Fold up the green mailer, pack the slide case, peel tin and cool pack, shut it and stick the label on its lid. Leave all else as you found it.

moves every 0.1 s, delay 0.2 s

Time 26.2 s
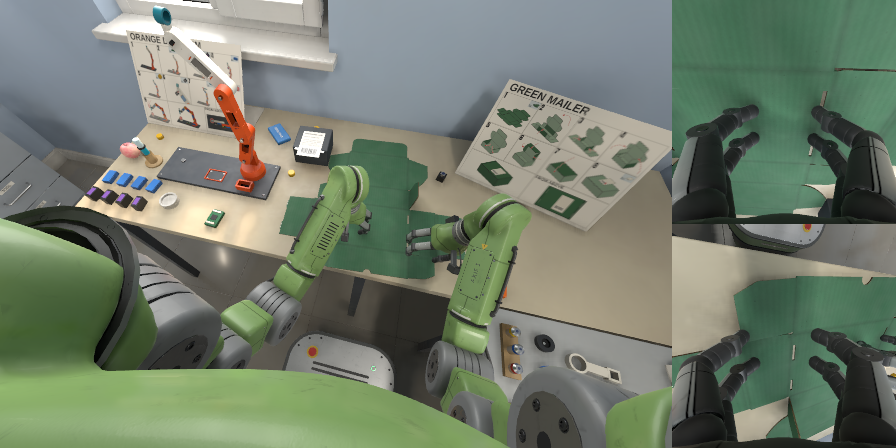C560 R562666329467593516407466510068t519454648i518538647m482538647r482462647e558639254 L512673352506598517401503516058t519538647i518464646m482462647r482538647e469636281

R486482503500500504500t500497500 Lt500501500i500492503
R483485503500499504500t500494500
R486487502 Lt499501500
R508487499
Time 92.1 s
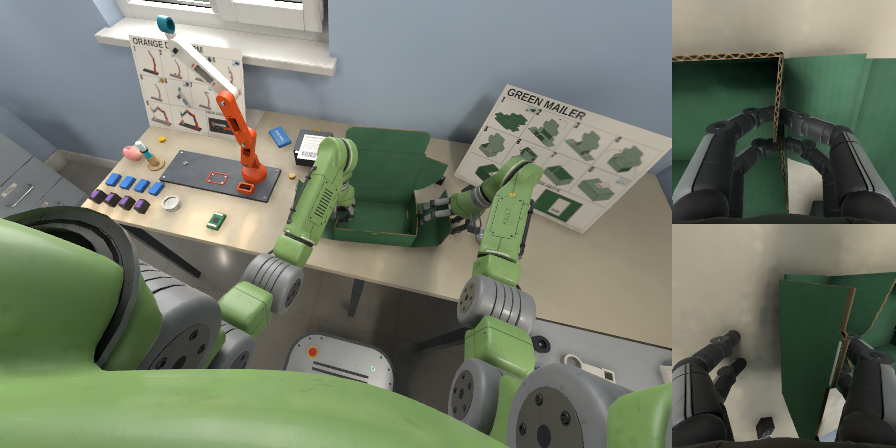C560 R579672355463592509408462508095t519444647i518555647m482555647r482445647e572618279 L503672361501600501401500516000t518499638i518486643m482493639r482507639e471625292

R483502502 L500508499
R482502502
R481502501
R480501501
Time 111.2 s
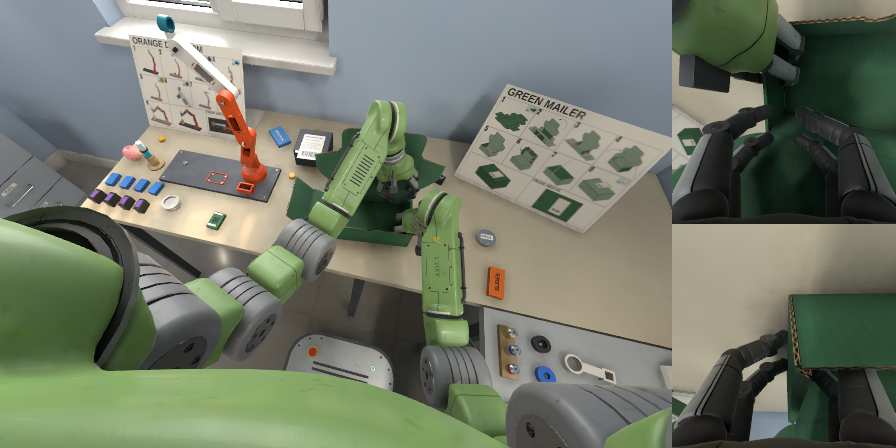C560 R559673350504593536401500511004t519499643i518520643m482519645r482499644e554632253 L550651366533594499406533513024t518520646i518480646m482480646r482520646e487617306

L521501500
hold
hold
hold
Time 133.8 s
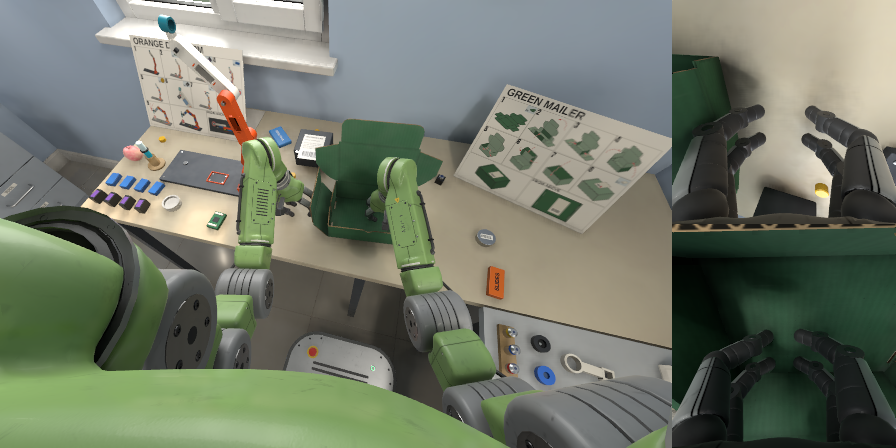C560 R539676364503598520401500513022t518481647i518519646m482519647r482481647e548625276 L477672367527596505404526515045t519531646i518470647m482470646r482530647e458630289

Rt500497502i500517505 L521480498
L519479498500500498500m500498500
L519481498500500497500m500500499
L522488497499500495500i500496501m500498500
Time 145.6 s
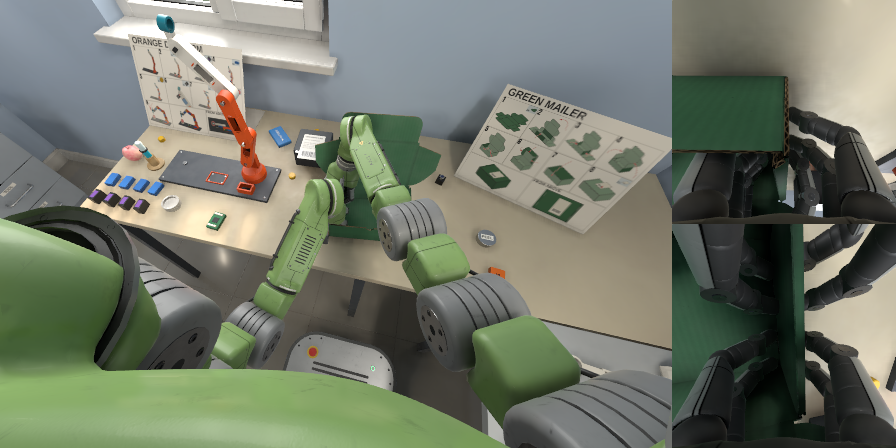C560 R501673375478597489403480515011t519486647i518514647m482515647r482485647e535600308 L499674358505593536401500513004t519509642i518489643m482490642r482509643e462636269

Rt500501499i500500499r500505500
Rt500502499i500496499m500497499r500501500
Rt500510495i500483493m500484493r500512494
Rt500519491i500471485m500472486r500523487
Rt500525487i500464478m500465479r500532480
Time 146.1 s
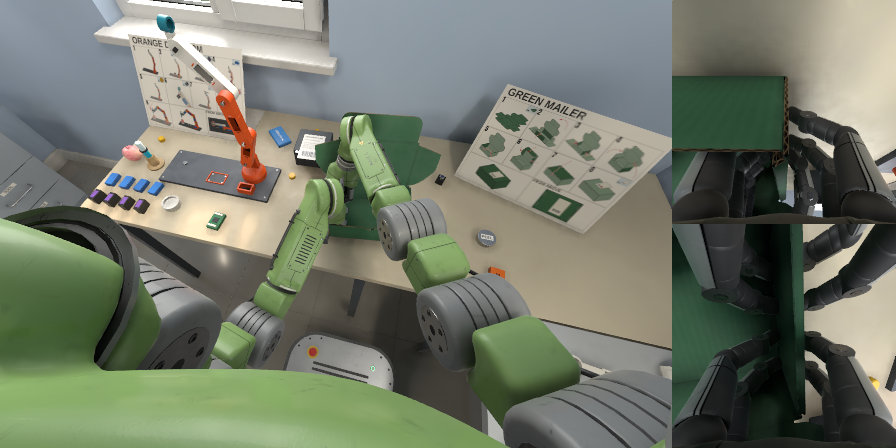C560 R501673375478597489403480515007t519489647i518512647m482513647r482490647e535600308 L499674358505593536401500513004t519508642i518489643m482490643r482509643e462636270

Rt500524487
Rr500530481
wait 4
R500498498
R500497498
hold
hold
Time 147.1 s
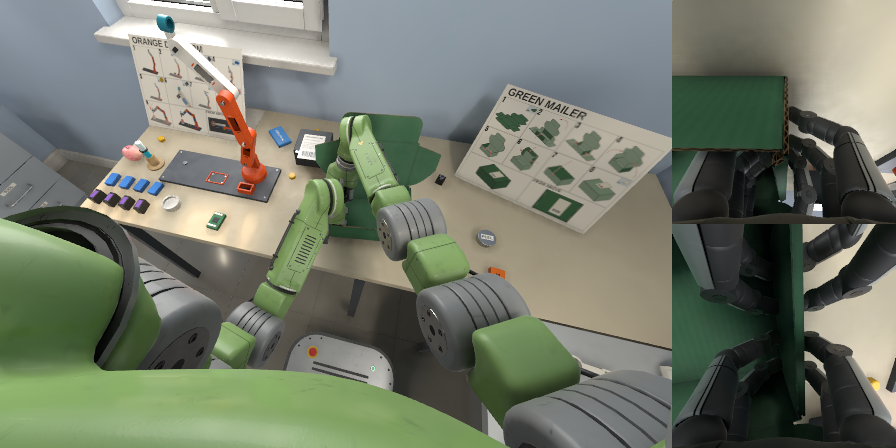C560 R501673375478597489403480515003t519491646i518510647m482511646r482492646e534600308 L499674358505593535401500513004t519508642i518489643m482490643r482509643e462636269

hold
Rt500513494i500479490m500480491r500518491
Rt500501499i500498499m500498499r500502499
Rt500499500i500501500m500501500r500499500
Rt500499500i500501500m500501500r500499500
Rt500499500i500501500m500501500r500499500 L501500499
Rt500498499i500502499m500502499r500498499
Rt500492499i500508499m500508499r500492499
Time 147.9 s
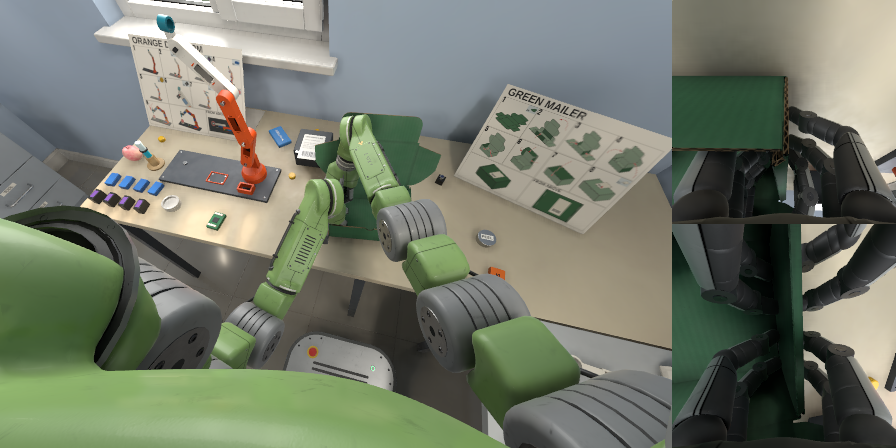C560 R501673375478597489403480515008t519489647i518512648m482513647r482489647e535600308 L499674358505593536401500513004t519508642i518489643m482490643r482509643e462636269

Rt500491499i500508499r500491500
Rt500493500m500505500
hold
hold
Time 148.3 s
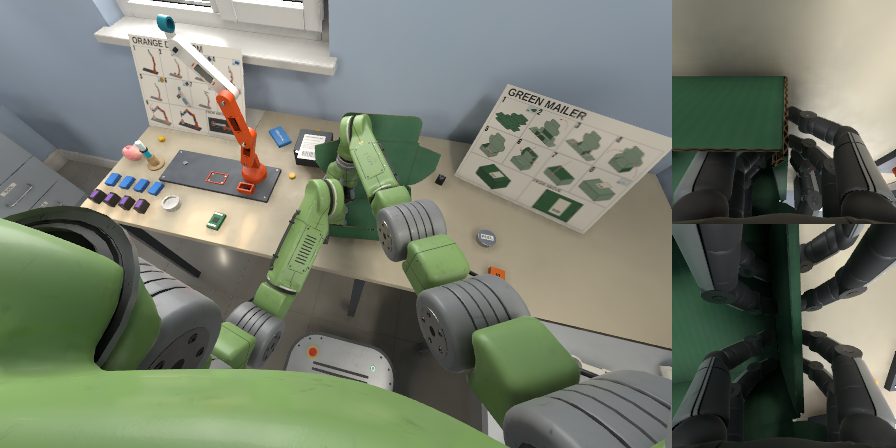C560 R501673375478597489403480515022t519481646i518519647m482520646r482482646e535600308 L499674358505593536401500513004t519508642i518489643m482490643r482509643e462636270

hold
R501492498
R501476498
R501463499
R500458499
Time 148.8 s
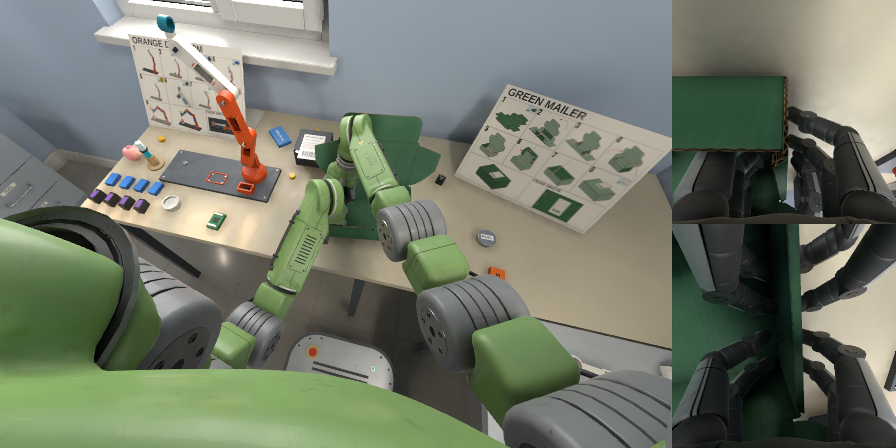C560 R501672375478597489403480515025t519479646i518521646m482520646r482480646e535601308 L499674358505593536401500513004t519508642i518489643m482490643r482509643e462636270

R499463498502500503500 L500501499
R497474497507500507500 L500503499
R496484496511500510500 L501503499
R495491496513500511500 L501502499
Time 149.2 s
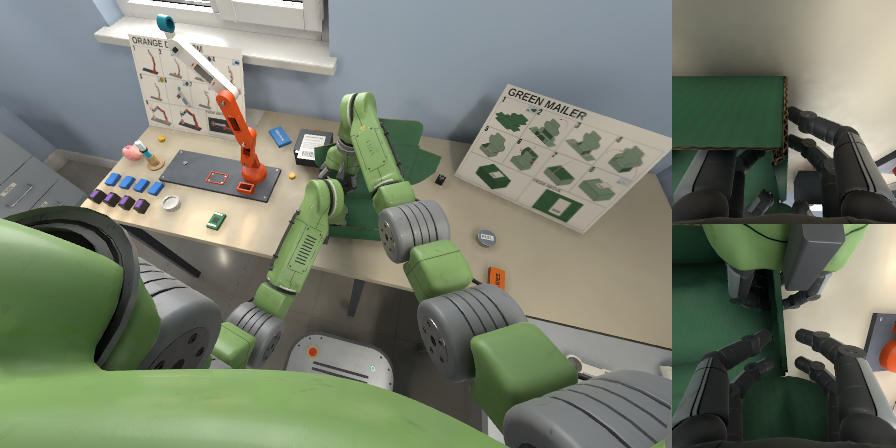C560 R501656375476597491404478515025t519479646i518521646m482520646r482480646e535599306 L499674358505593536401500513004t519509642i518489643m482490643r482509643e462636269

R496495497510500509500
R498498498505500505500
Re503500496
hold
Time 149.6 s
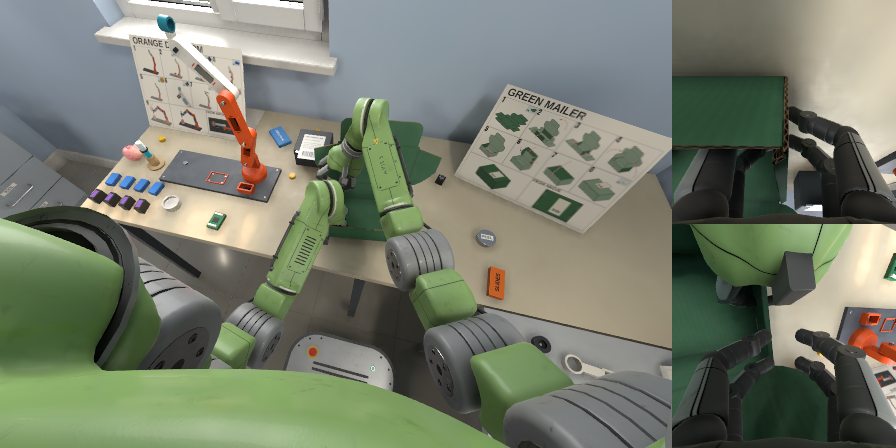C560 R498651375463593507408463511025t519479646i518521646m482520646r482480646e539610297 L499675358505593536401500513004t519509643i518489643m482490642r482509643e462637270

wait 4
R500500499
hold
hold
hold
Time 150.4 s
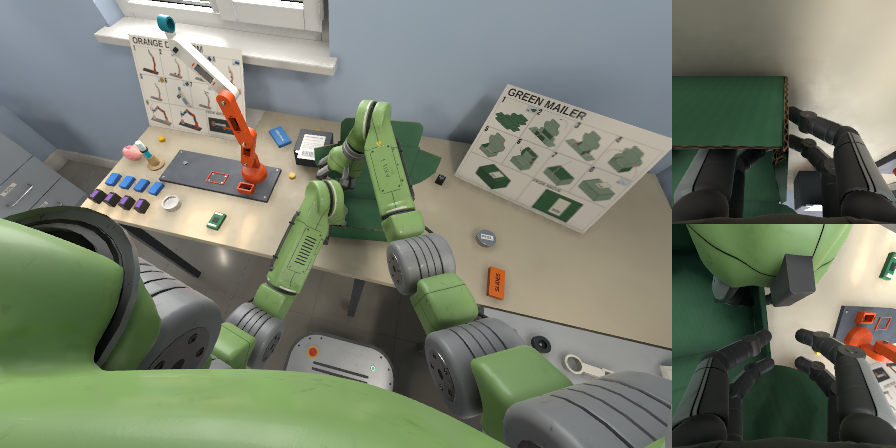C560 R498651375462592508408461510025t519479646i518521646m482520646r482480646e539610296 L499675358505593536401500513004t519509643i518489643m482490642r482509643e462637270

R499506501500501501500
R497513502
R499515501
R500511500
R501507499501500500500t500498501
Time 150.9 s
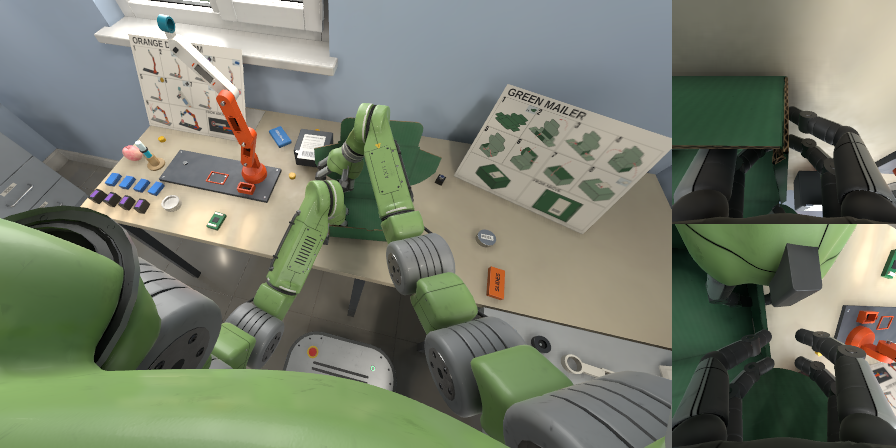C560 R498654375461592508409461511025t519479646i518521646m482520646r482480646e539611297 L499675358505593536401500513004t519509643i518489643m482490642r482509643e462637270

Rt500496502r500498501 Lt499488494m501524487r501476487
R500506499
Rt499494503r500496502
Rt499493503 Lt500490496i501516493m501520490r501479490
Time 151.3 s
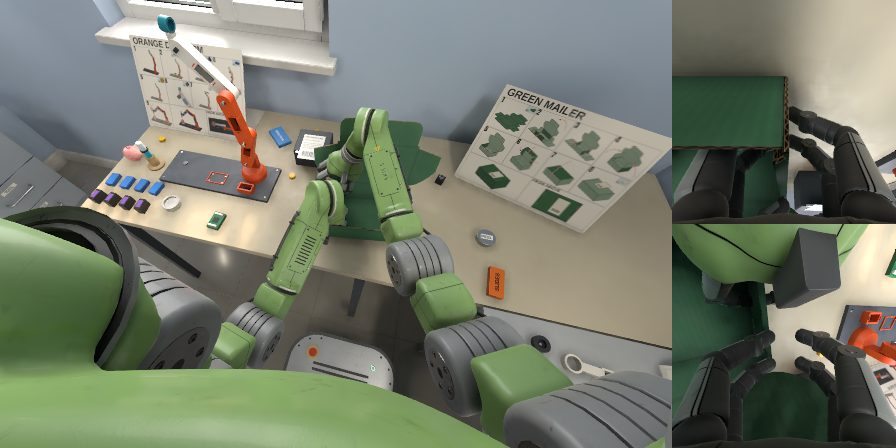C560 R497656376461592509409461510021t519483645i518521646m482520646r482482645e539611297 L499675359505593536401500513004t518509643i518489643m482490642r482509643e462637270

L501505500t500493497i501512494m501517492r501483492
Rt500492503r500495502 L500508500t500494498i501510496m501514494r501486494
Rt500491503 Lt500496498i501507497m501512495r501488495
Rt500491503r500495502 Lt500497499i501506498m501511496r501489496
Rt500490503 Li501505498m501510496r501490496
Lt500498500r501491497
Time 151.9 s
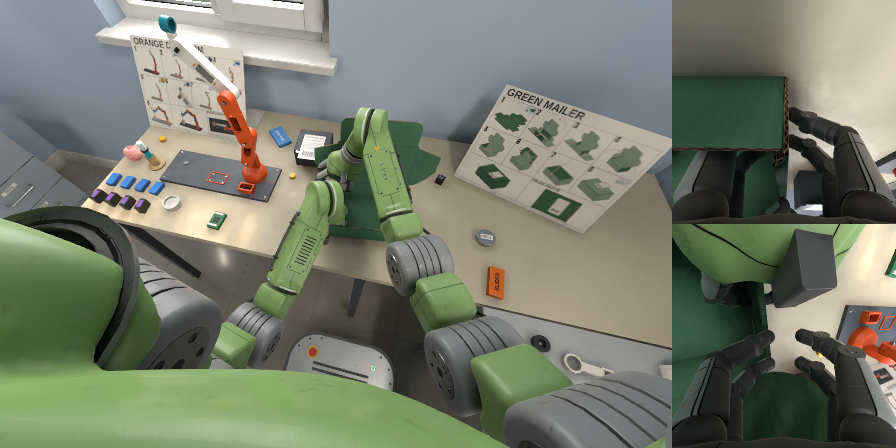C560 R497655376461592509409461510022t518483646i518521646m482520646r482481646e539611297 L499675359505593537401500513004t518509643i518489643m482490643r482510643e462637271

Rt500490503 Li501504499r501491497
R501509499t500489503r500495501 Li501504499m501510497r501491497
R503512499 Lm501509497
R504516499t500488503 Li501503499
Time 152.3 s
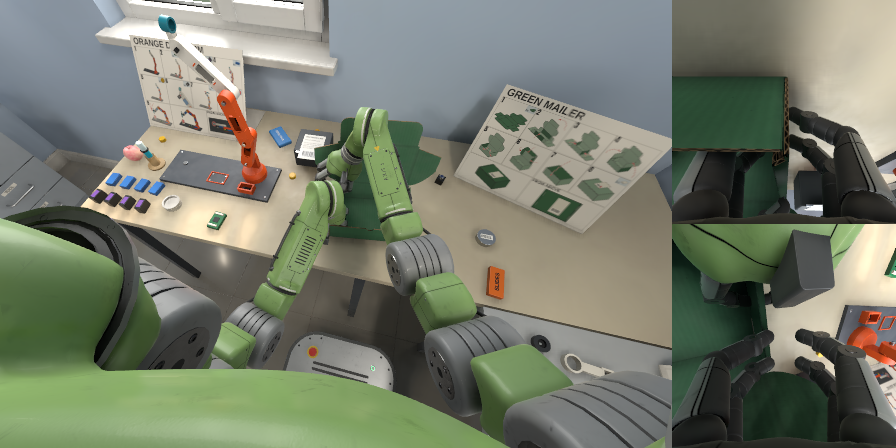C560 R497655376461592509409461510023t518482646i518521646m482520646r482480647e539611297 L499675359505593537401500513006t518510644i518488643m482490643r482510643e462637271

R504519499t500487504r500494502 Lr501492497
R504521498t500485505
R504524498t499483505r500491503
R503525498t499480506r500488504
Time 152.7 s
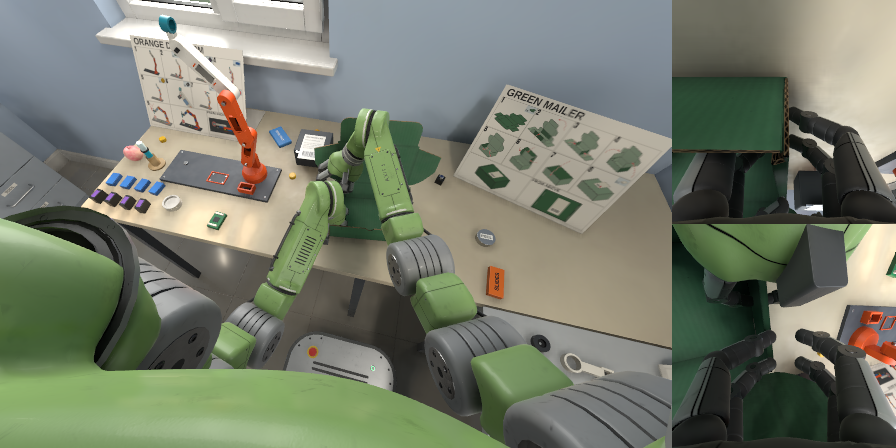C560 R498656377461592509409460510020t519485644i518521646m482520646r482483645e540612298 L499675360505593537401500513006t518510644i518488644m482490643r482510643e462637271

R502524498t499476507r500485504
Rt499474508r500483505 Lr500492498
Rt499472508r500481506
Rt499470508r500480506
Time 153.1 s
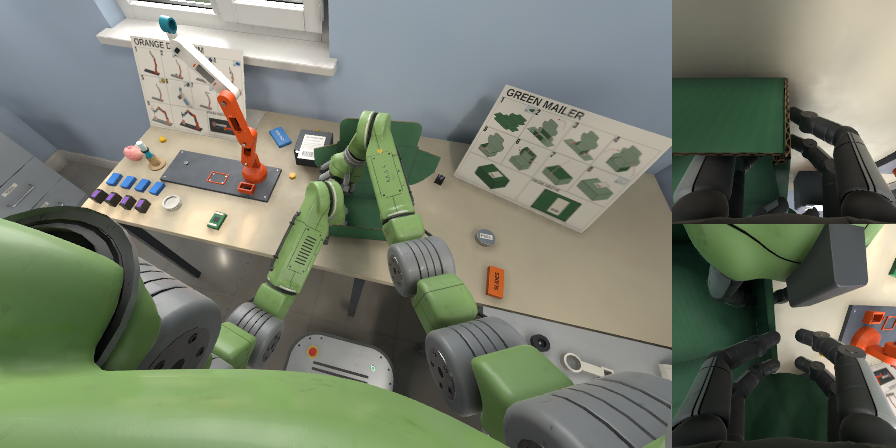C560 R499657377461592509409460510016t519489642i518521646m482520646r482487644e540612298 L499675360505593537401500513006t518510644i518488644m482490643r482510643e462637271

R501521498t499467508i500501500m500501500r500477506 Lt500498499i500503499m500507497r500493498
R500511499t499460506i500507500m500507500r500469505 L500504500t500499500i500501500m500503499r500497499
R499499499t499452503i500512500m500513500r500461503 L500502500t500501500i500499500m500499500r500501500
R511488496t499446499i500516500m500517500r500454499 L500501500i500499500
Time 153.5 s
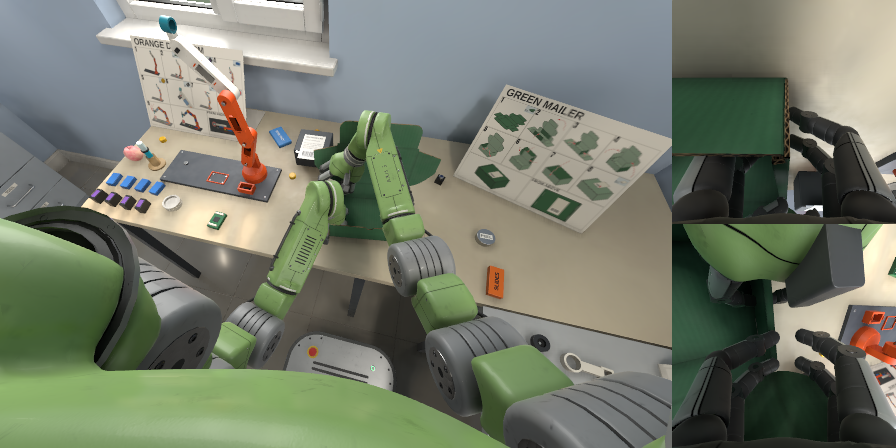C560 R499657377461592509409460510017t519487643i518521646m482520646r482486644e540612298 L499675360505593537401500513006t518510644i518488644m482490643r482510643e462637272

R523477493500500499500t500471496i500517500m500517500r500469496 L500498500t500502500i500498500m500499500r500502500
R536475487501500496500t501507499r500499498 L501494498t500503500i500498500m500498500r500503500
R544486480501500493500t501520502r500513500 L500491497t500507501i500494501m500495501r500506501
R548494477500500492500t500518502r500515501 L498477498497500501500t500514502i500487502m500486502r500514502
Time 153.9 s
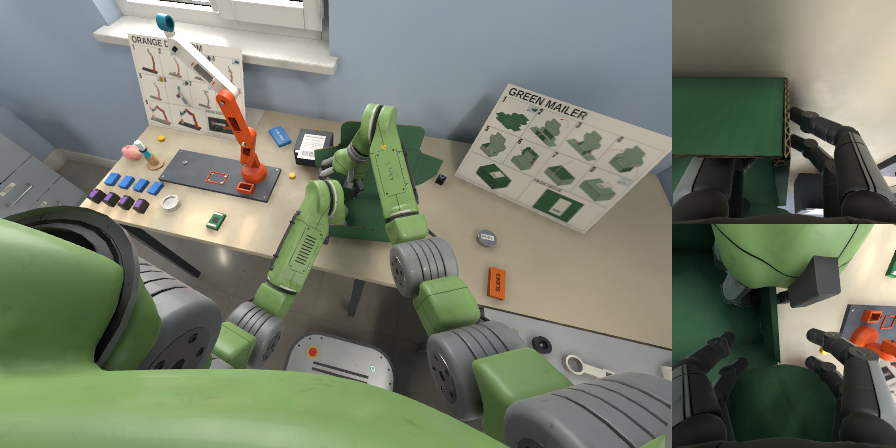C560 R503651374462592508408461511084t518436645i518536647m482536647r482443646e542611294 L499675358505593535401500513009t518511644i518486644m482487644r482512644e462636269

R549497478500500492500 L496461499492500501500t500519502i500481502m500481502r500519502
R550498479500500491500 L496452500489500501500t501521502i500478502m500478502r500522502
R550498479499501491500t500501500 L495453499490500501500t501521501i500478501m500478501r500522501
R548499476499502493500 L494465489496502498500t500518500i500482500m500481501r500519501
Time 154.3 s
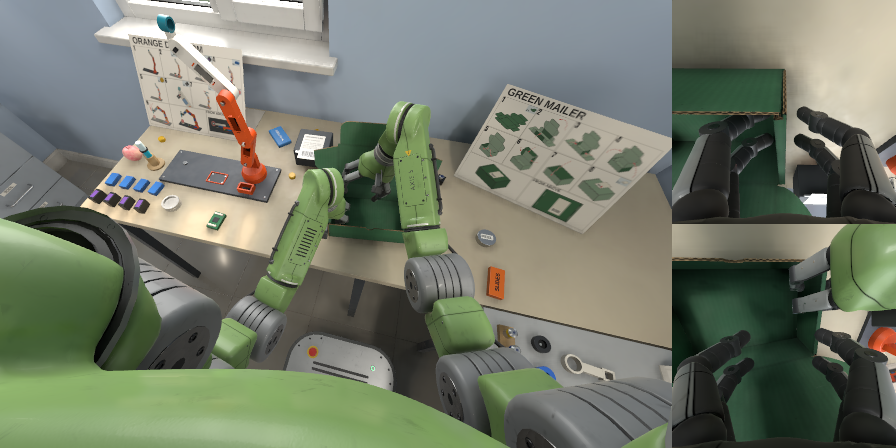C560 R522648366471595510405470511071t518456647i518543647m482542646r482455646e548614288 L498666358504595531401500513034t518525646i518475646m482476645r482524645e464634274

R546501472498502495500 L491480478502506493500t500511500
R545502469497503496500 L490488471506508490500
R545502469497503496500 L490489470507508490500
R545503470497503496500 L490490471507508490500t500501500
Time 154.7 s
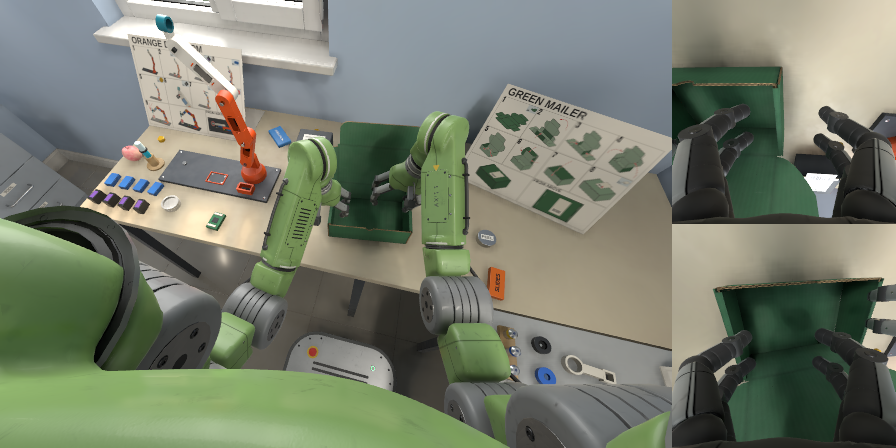C560 R542648356481598510403479513070t518457647i518543647m482543646r482456646e553615278 L495651353509596525402505517079t518548647i518452647m482453647r482547647e463628275

R545504470497503496500 L491491473507508490500
R545504471497504496500 L495494482504505493500
R545503470498504496500
R545502470498503496500 L500500499500500500500
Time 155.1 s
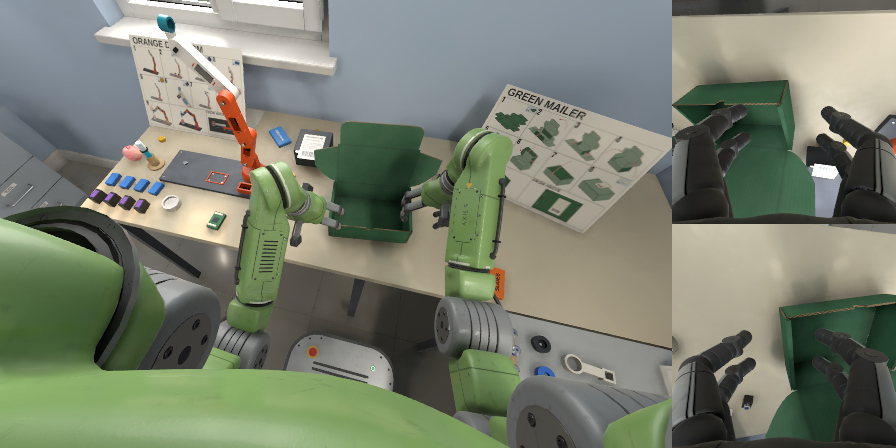C560 R562649344486599508403485518070t518457647i518543647m482543646r482457646e558615268 L491647342527590533406517530083t518549647i518451647m482451647r482549647e457632259

R545503470497503496500
R545503470497503496500
R544502470497504496500
R544502470498504496500
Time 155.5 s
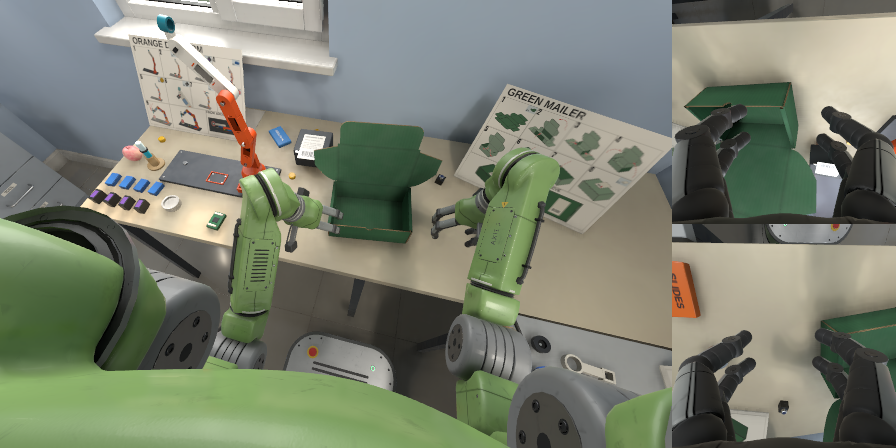C560 R581651332491599506403490523070t518457647i518543647m482543646r482457646e561614260 L491646340530589534407519531083t518549647i518451647m482451647r482549647e456633257

R545503470498503496500
R544505471498503496500
R541508473497503497500
R532518478498503497500
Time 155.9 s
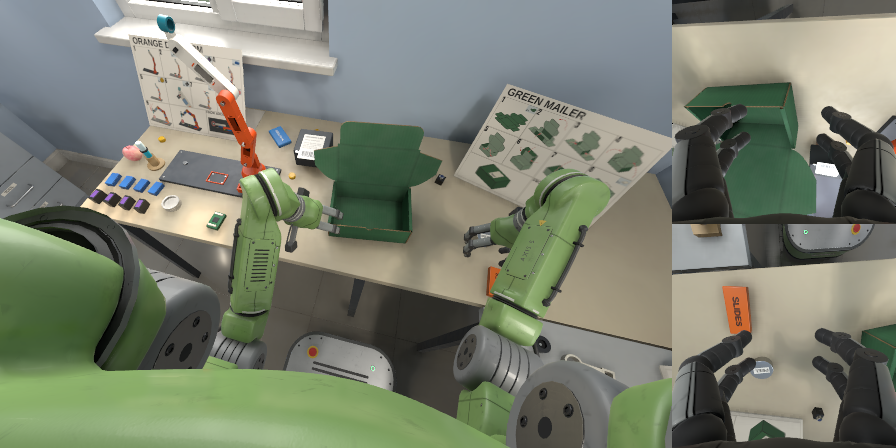C560 R600652319495600503404495528070t518457647i518543647m482543646r482457646e564614255 L491646340530589534407519531083t518549647i518451647m482451647r482549647e456633257

R521529485
R510536492
R503536497
R500524499
